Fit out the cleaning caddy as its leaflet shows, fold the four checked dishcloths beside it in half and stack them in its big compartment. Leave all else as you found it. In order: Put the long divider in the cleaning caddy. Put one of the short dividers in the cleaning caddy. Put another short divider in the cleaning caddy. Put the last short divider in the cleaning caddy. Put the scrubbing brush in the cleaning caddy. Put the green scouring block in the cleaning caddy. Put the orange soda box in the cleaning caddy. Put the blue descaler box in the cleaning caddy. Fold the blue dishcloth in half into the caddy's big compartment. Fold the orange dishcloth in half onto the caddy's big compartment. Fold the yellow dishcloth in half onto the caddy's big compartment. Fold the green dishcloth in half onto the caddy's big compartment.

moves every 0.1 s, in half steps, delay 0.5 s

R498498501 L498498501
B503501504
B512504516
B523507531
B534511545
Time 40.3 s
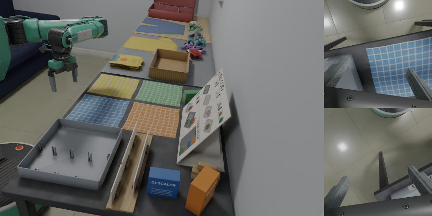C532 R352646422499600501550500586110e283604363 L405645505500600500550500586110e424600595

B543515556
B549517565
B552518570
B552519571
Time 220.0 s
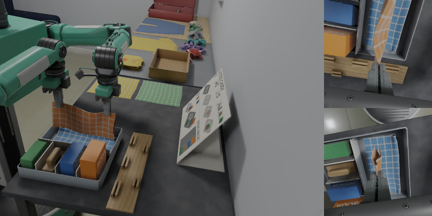C532 R412637447500600500514499599002e384591362 L459638441499600499515501599002e460591535

R496526488 L498526489
R498520494 L497518495
R498514497e492504496 L498512497e496504491
L499506498e497500492
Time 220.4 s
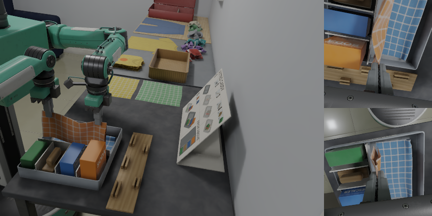C532 R409644439500600500514500599002e374597356 L456644433499600500515500599002e457594527

hold
R499498503
hold
hold
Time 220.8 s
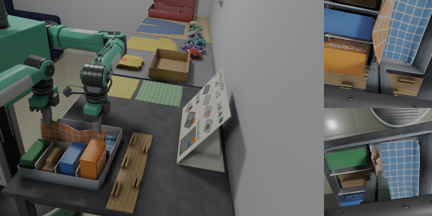C532 R409648437500600500514500599002e371599355 L456648431499600500515500599002e456596524

hold
hold
L498498504
R499498506 L499498506
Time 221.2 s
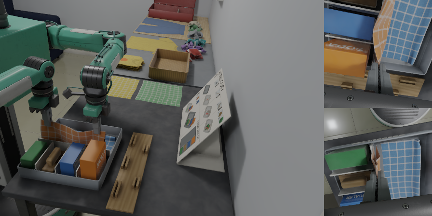C532 R409648437500600500514500599002e371599355 L456648431499600500515501599002e456596524

R500498507 L499498506
hold
hold
hold
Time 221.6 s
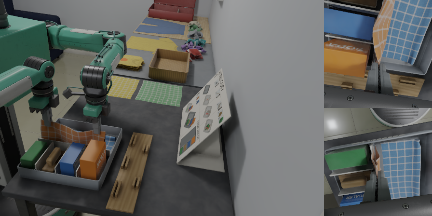C532 R409648437500600500514500599002e371599355 L456648431499600500515501599002e456596524

hold
hold
hold
hold
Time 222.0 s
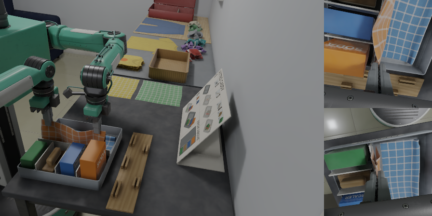C532 R409648438500600500514500599002e372599355 L456648432499600500515501599002e457596525

R497498502 L499498503
R495498503
R493496505
R493496505 L499498503502500499500
R495496503500502500500
R495496503 L501498502
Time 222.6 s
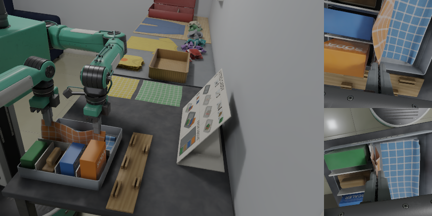C532 R409648438500600500514500599002e371599355 L456648432499600500515501599002e457596525

hold
hold
hold
hold
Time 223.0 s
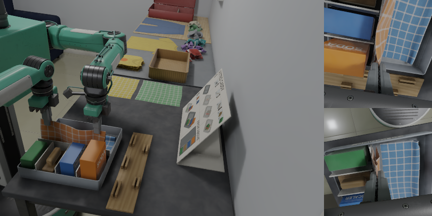C532 R408648438500600500514500599002e371599355 L456648432500600500515500599002e456596524

hold
hold
hold
hold
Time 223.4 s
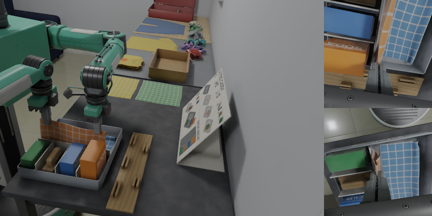C532 R408647438500600500515500599002e371599355 L456648432500600500515500599002e456596524

hold
hold
R500500507 L499500506
R500502510 L500502510
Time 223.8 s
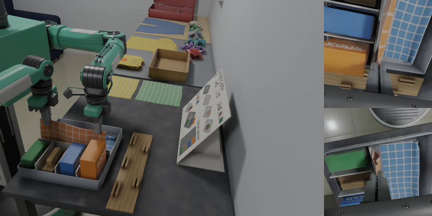C532 R408647438500600500515500599002e371599355 L456648432500600500515500599002e456596524

R500506514497500499500 L500504514
R501508519 L500506517497500499500
R502508520 L499508520
R500510522 L500510522
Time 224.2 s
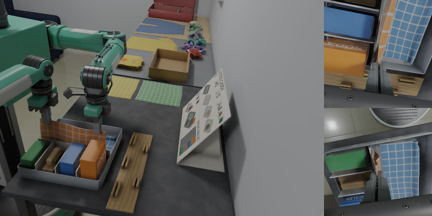C532 R408648439500600500515500599002e372599355 L456648432500600500515500599002e456596525

R500512522498500501500 L502510520498500501500
R502512523 L500510522
R503512522497500499500 L502512523497500499500
R500512522497500499500 L500512522497500499500
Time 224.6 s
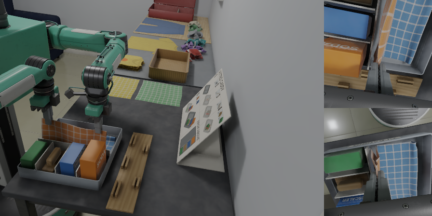C532 R409650442500600499515501599002e376599357 L457650436500600499515501599002e458597528

R500510522497500499500 L502512520497500502500
R502512520497500499500 L502512520
R502512520 L502512520497500499500
R502514520497500499500 L501512519497500499500
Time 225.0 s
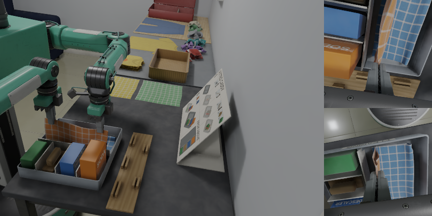C532 R409652446500600498515502599002e382600360 L457653439500600498515502599002e460599533

R499514520496500501500e527500518 L501514519496500501500e506506520
R501514519e525500522 L501516519
R501514519497500499500 L502514520497500499500
R500516517497500499500 L500516517496500501500
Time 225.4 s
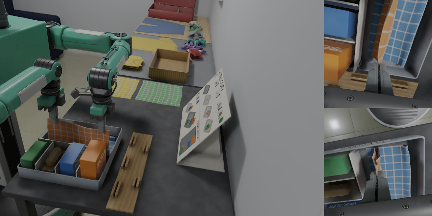C532 R410656451500600496515504599002e388601364 L458656444499600496515504599002e462602538

R501516519496500501500 L501514516
R501516519 L501516519498500501500
R500516517497500499500 L501516519497500499500
R500516517497500499500 L500516517496500501500
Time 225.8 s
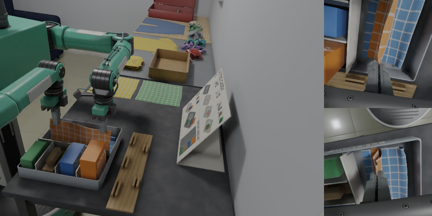C532 R410659454499600493515507599002e394601368 L458660447499600494515506599002e464603543

R501516519496500501500 L500514517496500501500
R503516518 L503516518
R501516516497500499500 L501516516496500501500
R499516516496500501500 L501516516
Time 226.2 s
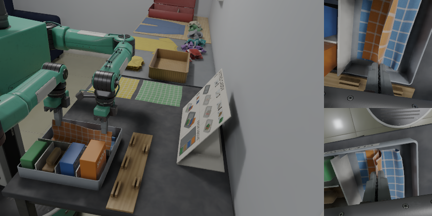C532 R411663457499600491515509598002e399603372 L459664450499600491515509598002e465606548

R500516517 L500516517
R503516518497500499500 L500516517497500499500
R501516516497500499500 L501516516496500501500
R499516516496500501500 L501516516
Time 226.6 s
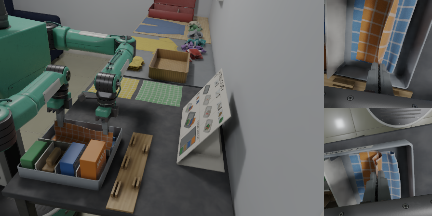C532 R411667461499599488515512598002e403605376 L459668454498599488515512598002e466609552

R501516516 L500516517497500502500e501510519
R501516516497500499500 L501516516496500501500e501510519
R499516516 L500516514e501510519
R499516513498500501500 L499516513497500499500
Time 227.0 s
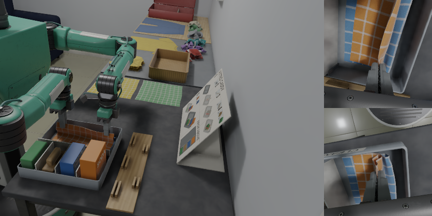C532 R412671464498599486515514598002e408607381 L460672457498599486515514598002e466612557

R501510509498500501500 L501508509
R500506507 L500506507
hold
hold
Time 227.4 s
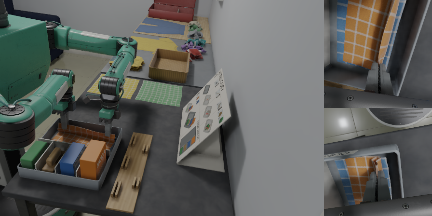C532 R412675468498599484515516598002e411610385 L460676461498599484515516598002e466614561

hold
hold
hold
R497500499
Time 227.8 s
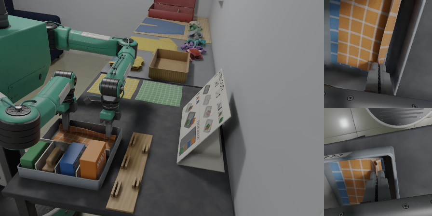C532 R413676469497599483515517597002e413611387 L460677462498599483515517597002e466615563

L497498499
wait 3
R499494498 L499496498
R497490495 L499492496
R497486492 L497486492
R498484489502500499500 L496484491503500501500
R497480485 L497480485504500499500
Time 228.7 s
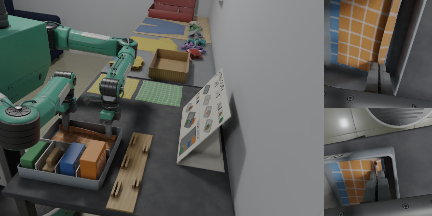C532 R413676468497599483515517597002e413611387 L460677461498599483515517597002e466615563

R496476483503500501500 L497476482
R496474483504500499500 L496474483503500498500
R496474483504500499500 L497476485504500499500
R496476483 L496476483504500499500
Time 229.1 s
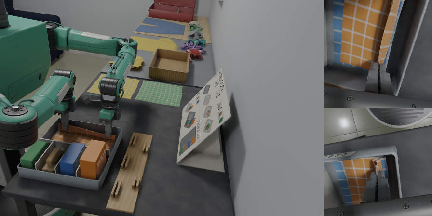C532 R412673466498599484515516598002e411609385 L460674459497599485515516598002e466614561

R496476483503500501500 L496476483
R496474483504500499500 L497474482502500499500
R496474483 L496474483504500499500
R495476482502500499500 L495474482504500499500
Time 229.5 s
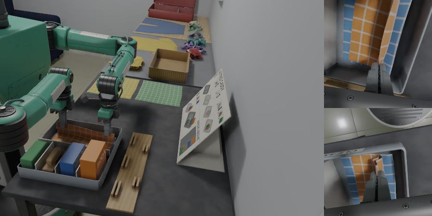C532 R412669463498599487515513598002e406607379 L460670456498599487515513598002e466611555

R497476482504500499500 L496474483504500499500
R496476483e470486474 L496474483e496478473
R496474483503500501500 L496474483503500498500e493482473
R496474483503500501500 L497476485503500498500e493488473
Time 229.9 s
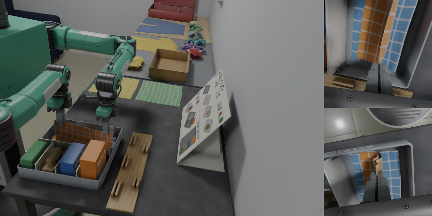C532 R411663458498599490515510598002e401604374 L459664451498600490515510598002e465608550

R496476483504500499500 L496476483504500499500e492484474
R496476483 L496474483
R496474483503500498500 L494474485504500499500
R497476482504500499500 L496476483
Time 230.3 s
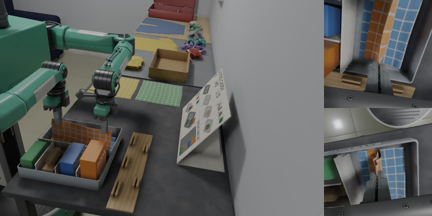C532 R410659455499600492515508599002e395601369 L459660448499600493515507599002e464604544

R496480481504500499500 L495480479503500498500
R495482479504500499500 L494482477504500499500
R493484476504500499500 L494484477504500499500
R495490475 L495488475
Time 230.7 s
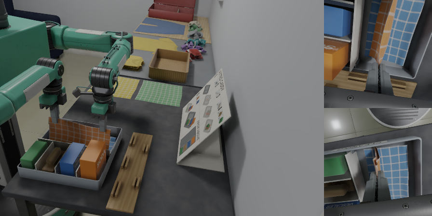C532 R410653451499600495515505599002e389599364 L458655444499600496515504599002e462600539

R495494475 L495492475502500499500
R496496476 L497496478
R496498481500500500500 L496498481
R496498488 L495498486
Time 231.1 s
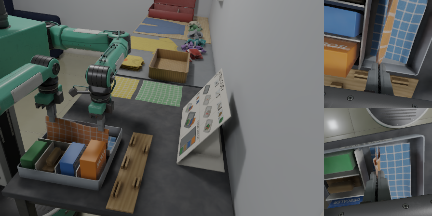C532 R409650445500600499514501599002e380599359 L457651439500600499515501599002e460598532

R497498492 L496498491
R498498497
hold
hold
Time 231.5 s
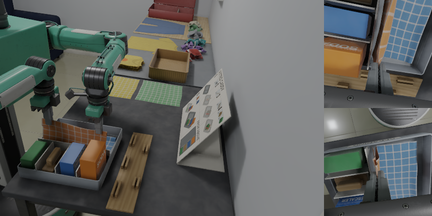C532 R408649440500600500515500599002e374600356 L457650433500600500515500599002e457597526

hold
hold
hold
hold
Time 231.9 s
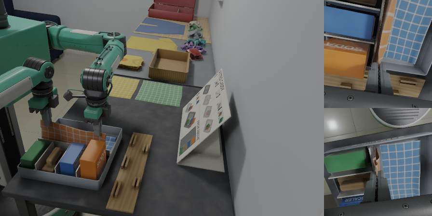C532 R408649438500600500514500599002e372600355 L456650431500600500515500599002e456598524

hold
hold
hold
hold
R499502506 L500502507
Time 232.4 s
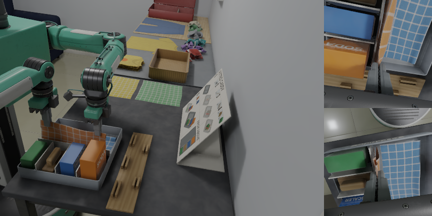C532 R408649439500600500514500599002e372600355 L456650431500600500515500599002e456598524

R500506510 L502506513
R500512517e513498505 L501510519
R502516520e520504508 L500514522
R502516523e524508510 L500514522
R502516523497500499500e530504516 L502514523498500501500
R502514523 L502516523496500501500
R503512525497500499500 L502514523496500501500
